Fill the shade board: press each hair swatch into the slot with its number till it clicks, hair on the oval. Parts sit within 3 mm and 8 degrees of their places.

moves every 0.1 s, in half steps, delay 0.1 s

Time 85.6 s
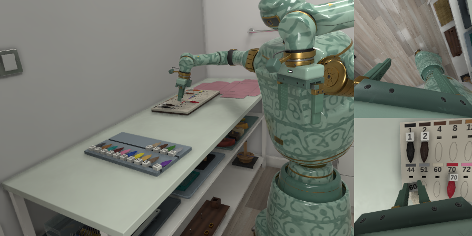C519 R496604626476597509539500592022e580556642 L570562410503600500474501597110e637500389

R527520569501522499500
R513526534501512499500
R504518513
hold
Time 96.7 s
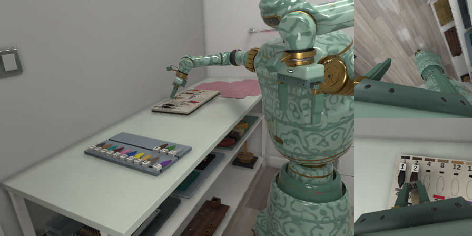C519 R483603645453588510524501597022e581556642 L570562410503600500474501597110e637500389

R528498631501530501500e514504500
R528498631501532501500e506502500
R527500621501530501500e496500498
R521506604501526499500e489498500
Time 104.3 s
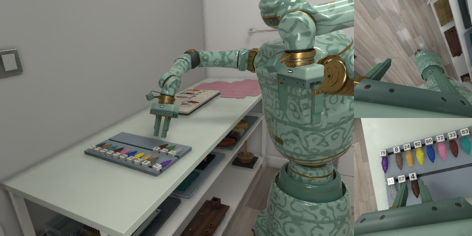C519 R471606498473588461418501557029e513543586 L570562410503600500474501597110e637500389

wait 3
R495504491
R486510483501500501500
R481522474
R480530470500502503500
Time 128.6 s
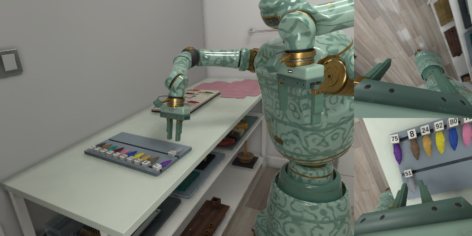C519 R486607487486597480419500558029e510539566 L570562410503600500474501597110e637500389

hold
hold
hold
hold
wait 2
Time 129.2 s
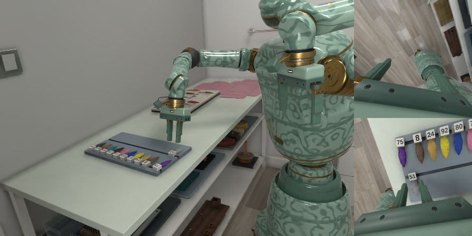C519 R486607485485597480418500558029e510539565 L570562410503600500474501597110e637500389

R496506493
R490514487
R488526481
R488534481500498497500
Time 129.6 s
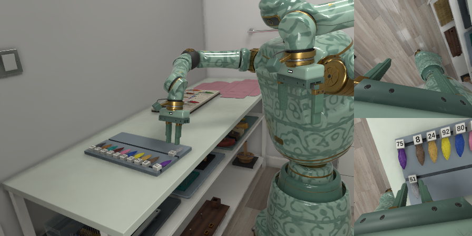C519 R484610483485597480418500558029e510542562 L570562410503600500474501597110e637500389

R492534488
R496528496500500500500
R500522500
R501518501
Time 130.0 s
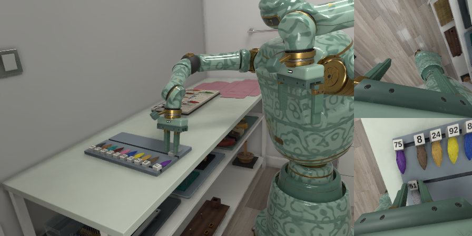C519 R483617481487597480418501557029e510546560 L570562410503600500474501597110e637500389

R501510499
R500502500
hold
hold
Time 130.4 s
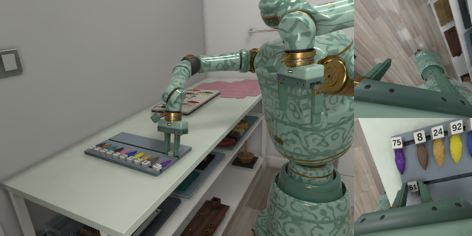C519 R483618481487597480418501557029e510547560 L570562410503600500474501597110e637500389

R500498500500500500471
hold
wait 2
R503496500
R503486500
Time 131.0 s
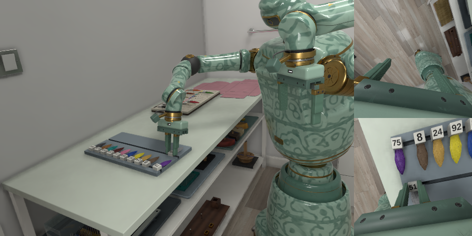C519 R483618481487597480418501557022e510547560 L570562410503600500474501597110e637500389

R500470503
R500448514500504500500
R498438532500510500500
R493454571500520500500
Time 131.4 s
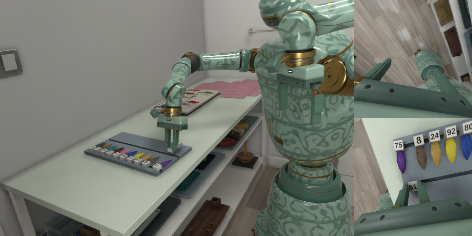C519 R482610483486597480419500559022e510541563 L570562410503600500474501597110e637500389

R487480606500532500500e509478591
R484494625500538500500e516484604
R487496628501538499500
R490498628501538499500
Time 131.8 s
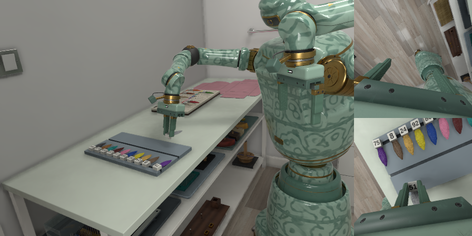C519 R479606505481597483434501576022e513537584 L569562410503600500474501597110e637500389

R492498629501538499500
R495498629500538500500
R500498627500538500500
R504496629501538499500
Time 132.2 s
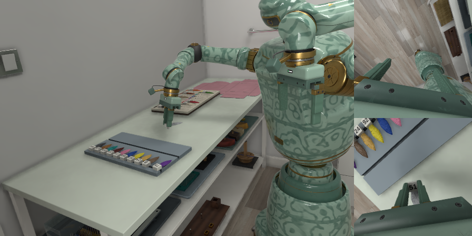C519 R478605532478597489458501591022e522538605 L570562410503600500474501597110e637500389

R505496627501538499500
R509498629501538499500e566506578
R512498629501538501500e570506571
R515498626500536500500e575514567
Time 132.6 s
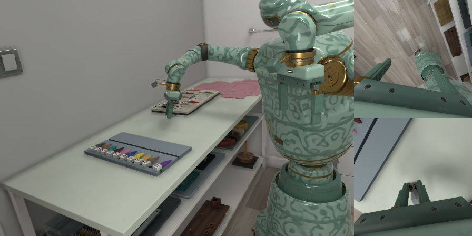C519 R479605559476597495484501599022e536540622 L570562410503600500474501597110e637500389

R519498628501536499500e576522563
R522498628501538499500
R525498625501538499500
R527496624501536499500
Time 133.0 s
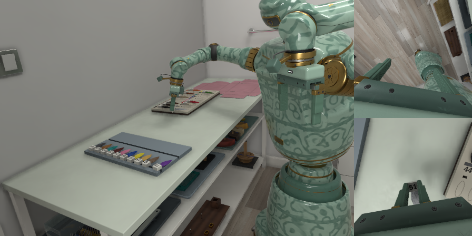C519 R483604585475597502511501599022e553546634 L569562410503600500474501597110e637500389

R529496624501536499500
R532498624501536499500
R534500623501534501500
R534504614501532501500
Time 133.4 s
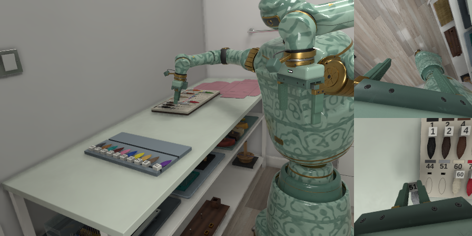C519 R490603611477597508536501593022e569554640 L570562410503600500474501597110e637500389

R530508598501528499500
R518518566501518499500
R508524531501510499500
R503518511
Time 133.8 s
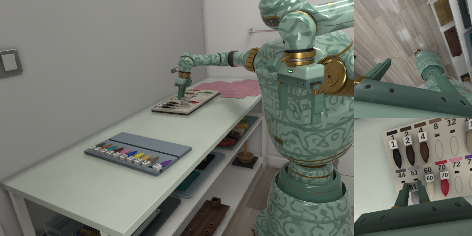C519 R495606628478597512551501586022e577556641 L570562410503600500474501597110e637500389

hold
hold
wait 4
R499508499
R494516497503498500500
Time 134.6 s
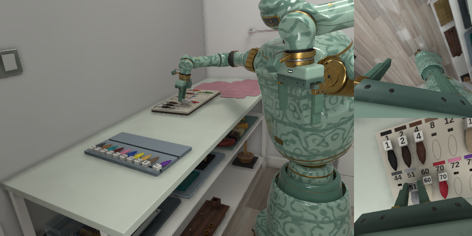C519 R495608629479597512552500585022e576556641 L570562410503600500474501597110e637500389

R496518498
R497516500
R500516500
R500516500
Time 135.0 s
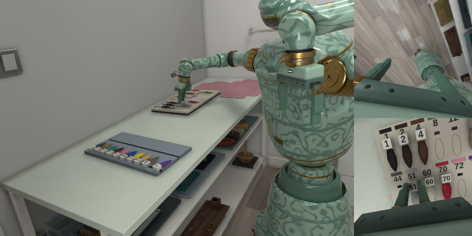C519 R494612629479597514551499586022e575556641 L570562410503600500474501597110e637500389

R500516500
R500520500
R500534500
R500546500
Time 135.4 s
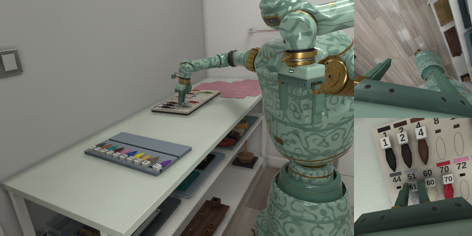C519 R494613629478596514551499586022e575556641 L570562409503600500475501597110e636500389

R501548501
hold
hold
hold
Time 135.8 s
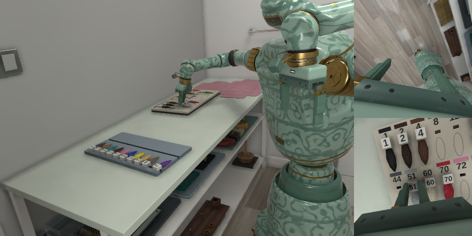C519 R494613629476596514551500586022e576556641 L571563409503600500475501597110e636500389

R499540501
R499528501
R500514500e494504497
R500498500e499506499
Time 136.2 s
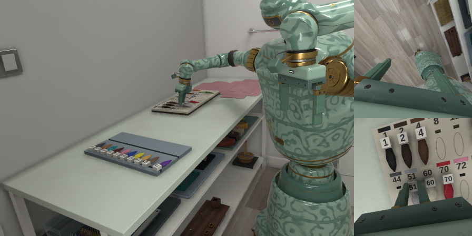C519 R494613629479597514551499586022e575556641 L570562410503600500474501597110e637500389

R499488499499500499500
R499480499
R501482499
hold
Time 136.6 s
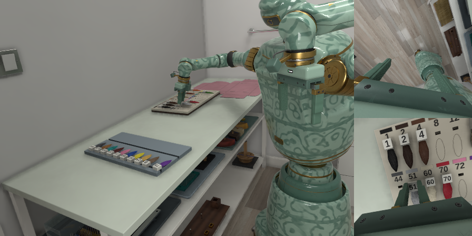C519 R494610628479597514551499586022e575556641 L570562410503600500474501597110e637500389

R501500501
hold
hold
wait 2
R500504500
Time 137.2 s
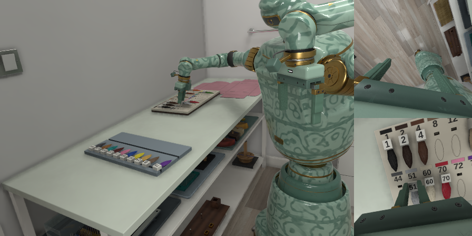C519 R494610629479597514551499586022e575556641 L570562410503600500474501597110e637500389

R501508501
R501510501
R501510501
R500512500
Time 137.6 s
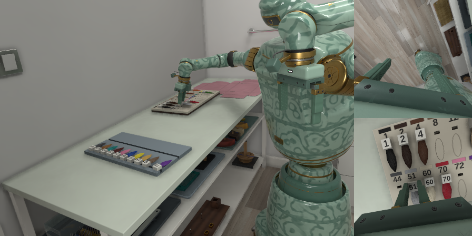C519 R494612629479597514551499586022e575556641 L570562410503600500474501597110e637500389

R500514500
R500518500
R500520500
R500524500
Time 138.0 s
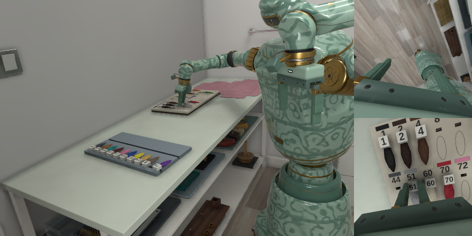C519 R494615629479597514551499586022e575556641 L570562410503600500474501597110e636500389

R501530501
R501532501
hold
hold
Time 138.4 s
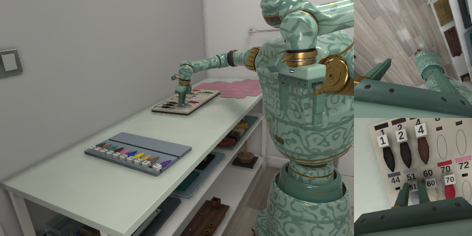C519 R495615629479597514551499586022e575556641 L570562409503600500475501597110e636500389

R501522501
R501514501
R500504500
R500496500
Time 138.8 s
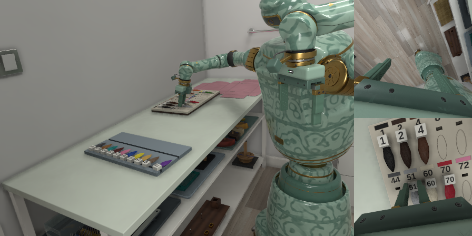C519 R495615629479597513551499586022e575556641 L570562410503600500474501597110e636500389

R500494500500500500500
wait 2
R500492500500500500510
R500492500500500500507
hold
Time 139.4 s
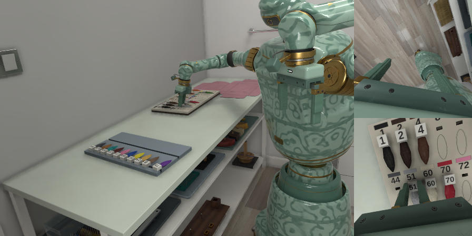C519 R495615629480597513551499586022e575556641 L569562410503600500474501597110e637500389

hold
hold
hold
R500496500
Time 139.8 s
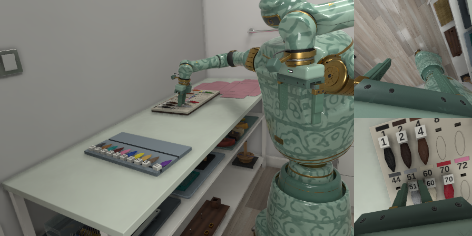C519 R494614629480597513551499586029e575556641 L570562410503600500474501597110e637500389

R501482499
R494466494500494500500
R482450487500482500500
R464456474500462500500
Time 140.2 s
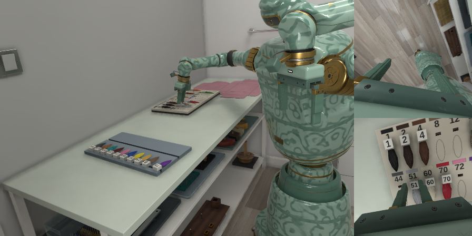C519 R493607628479597512546499589029e574555641 L570562410503600500474501597110e637500389

R443480458500442500500
R429500449500430500500
R425506444500426503500
R425504444500426503500
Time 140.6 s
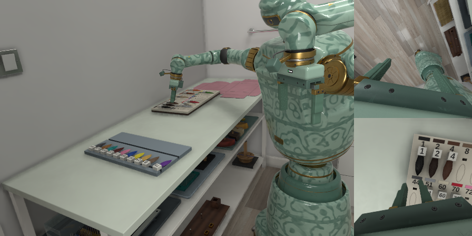C519 R479606618476597501501499600029e561549638 L570562410503600500474501597110e637500389

R428502444499426501500
R428500444499426501500e425472461
R428500444500424503500e421470451
R429498449500428503500
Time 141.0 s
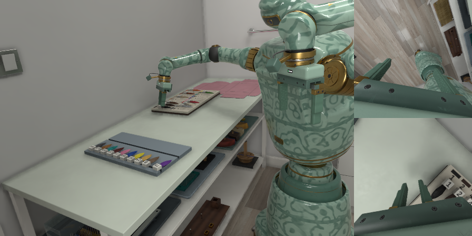C519 R463606606479597488449500586029e545544629 L570562410503600500474501597110e637500389

R439502453499436501500
R451502463499450501500
R468500475500466503500
R485498487500480503500
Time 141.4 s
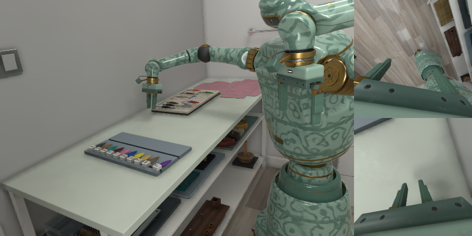C519 R453607598485597481421500561029e532542618 L569562410503600500474501597110e636500389

R496498496
hold
R500500500
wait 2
B502502500
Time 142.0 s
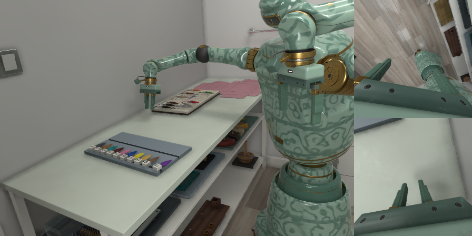C519 R452607597485597480419500558029e531542617 L570562410503600500474501597110e636500389

B505504500
B507507500
B509509500
B511511500
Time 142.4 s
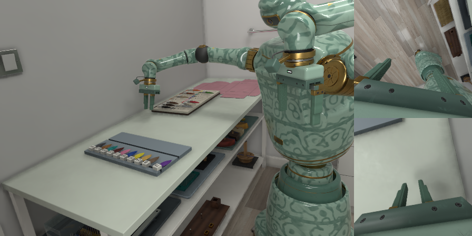C519 R450607595485597480419500558029e529542614 L568562407503600500474501597110e635500386

B513512500
B515514500
B518517500
B520519500
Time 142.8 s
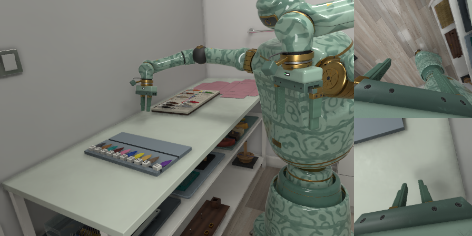C519 R446607588485597480419500558029e525542607 L564562401503600500474501597110e630500378

B521520500
B522521500
B524522500
B525523500
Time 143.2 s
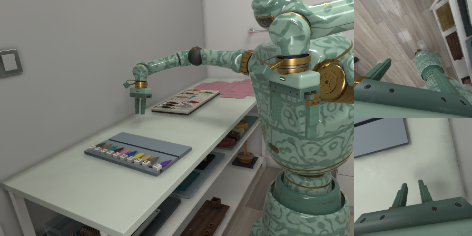C519 R440607577485597480419500558029e518542596 L557562390503600500474501597110e623500367

B526525500
B526526500
B527526500
B528526500
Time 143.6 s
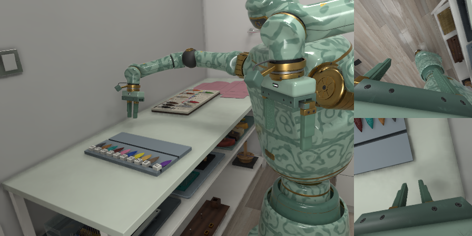C519 R431607564485597480419500558029e509542583 L549562377503600500474501597110e615500354

B529527500
B528527500
B528527500
B527526500
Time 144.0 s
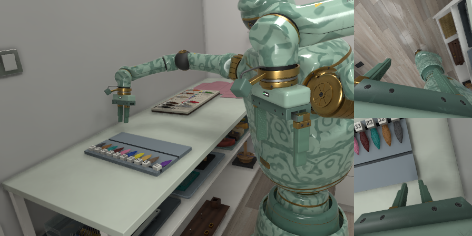C519 R422607550485597480419500558029e501542569 L540562363503600500474501597110e606500340

B527525500
B527525500
B526525500
B524523500
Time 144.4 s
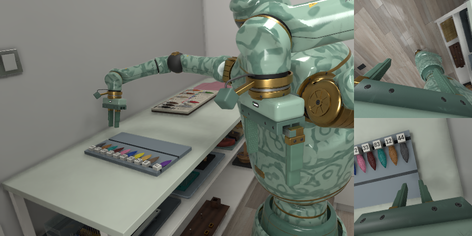C519 R414607537485597480419500558029e492542556 L532562350503600500474501597110e598500327

B523522500
B521520500
B520519500
B518517501
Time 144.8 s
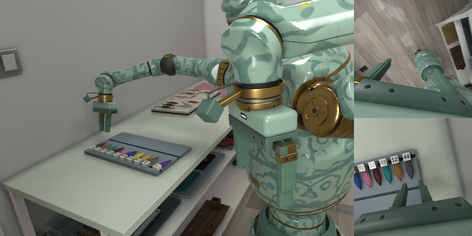C519 R407607526485597480419500558029e486542545 L525562338503600500474501597110e591500316

B516516500
B514514500
B513512500
B510509500
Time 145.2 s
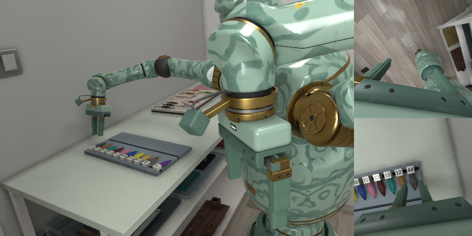C519 R402607518485597480419500558029e481542538 L520562330503600500474501597110e586500309

B508507500
B505505500
B503503500
hold
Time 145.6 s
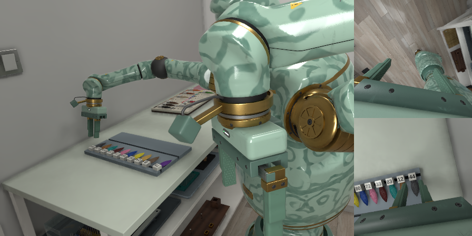C519 R400607514485597480419500558029e479542535 L518562327503600500474501597110e585500306

hold
hold
hold
hold
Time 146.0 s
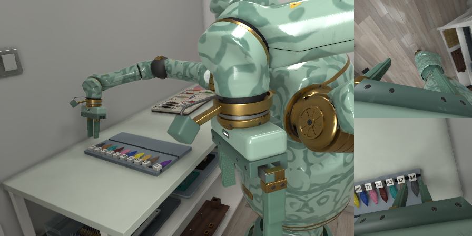C519 R400607514485597480419500558029e479542535 L518562327503600500474501597110e584500306

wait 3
R497506494
R492516488
R489528483
R489536483
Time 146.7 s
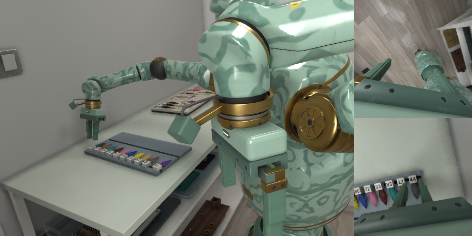C519 R398610512486597480419500558029e477544533 L518562327503600500474501597110e585500306

R493534490
R497530497
R500524500
R500518500
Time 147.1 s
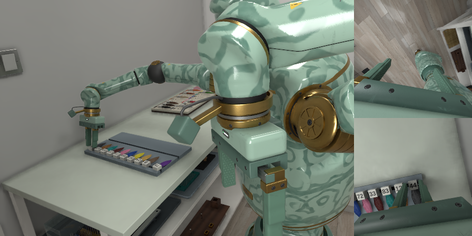C519 R397617511485597480419500558029e475547531 L518562327503600500474501597110e585500306

hold
hold
hold
hold
R500500500500500500471
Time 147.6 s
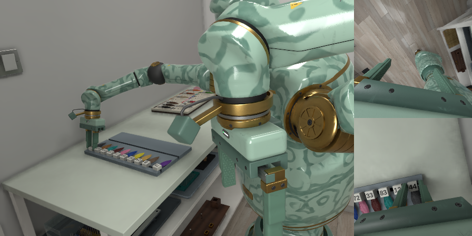C519 R397618511485597480419500558029e475547531 L518562327503600500474501597110e585500306

hold
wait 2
R503496500
R503484500
R503468503
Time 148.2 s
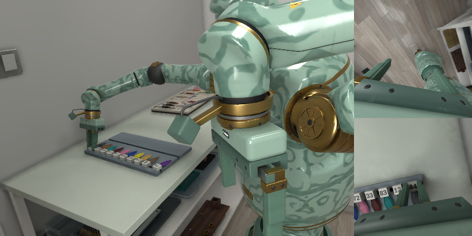C519 R398618511485597480419500558022e476547531 L518562327503600500474501597110e584500306

R512448513500504500500
R525438529500512500500
R551456559499524499500
R573482585499534499500
